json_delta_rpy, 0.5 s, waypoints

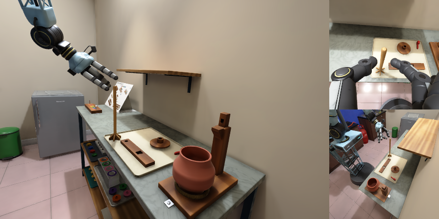R 565 221 315, 74 -15 -65, -16 -99 5, 30, tips 0 -28 176, 30 124 157, 0 25 178, -30 123 159. Camera 246 -513 377, 70 68 -23, 71 -70 7

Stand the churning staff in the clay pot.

{"arm": {"position": {"x": 34.9, "y": -5.1, "z": -29.4}, "rotation": {"roll": 0.0, "pitch": -0.1, "yaw": 0.1}, "grip": 0.18, "thumb": {"thumb_x": 0.0, "thumb_y": 2.0, "thumb_z": 0.0}, "index": {"index_x": 0.0, "index_y": 0.3, "index_z": 0.6}, "middle": {"middle_x": 0.0, "middle_y": -1.0, "middle_z": 0.0}, "ring": {"ring_x": 0.0, "ring_y": 2.2, "ring_z": -2.1}}}
